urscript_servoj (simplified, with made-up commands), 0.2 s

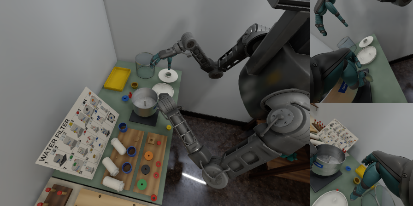R joints 10 14 -6 131 21 -85 1, 507 -175 1036, 24 10 -97, 91 32 26, 96, tips 15 -12 123, 21 106 124, 4 106 125, -13 107 122. L joints 22 25 -39 110 56 -72 -30, 439 16 901, 2 -10 -100, -24 97 -10, 7, tips 18 -31 106, 18 -62 108, 7 -43 74, -10 -40 66. Torso joints 392. Base. Camera 434 517 1638, 8 -56 -82, -98 -19 3
right: servoj([0.1671, 0.2384, -0.1111, 2.2872, 0.3752, -1.4869, 0.0156])
right: rq_move(0)
right: set_thumb([0.015, -0.012, 0.123])
right: set_index([0.021, 0.106, 0.124])
right: set_middle([0.004, 0.106, 0.125])
right: set_ring([-0.013, 0.107, 0.122])
left: servoj([0.3805, 0.4424, -0.6732, 1.9187, 0.9834, -1.2566, -0.5275])
left: rq_move(238)
left: set_thumb([0.018, -0.031, 0.106])
left: set_index([0.018, -0.062, 0.108])
left: set_middle([0.007, -0.043, 0.074])
left: set_ring([-0.010, -0.040, 0.066])
set_torso([0.392])
set_base([0.000, 0.000, 0.0000])

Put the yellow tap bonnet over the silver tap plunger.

left: servoj([0.3965, 0.4436, -0.6668, 1.9387, 0.9912, -1.2809, -0.5063])
left: rq_move(237)
left: set_thumb([0.018, -0.030, 0.107])
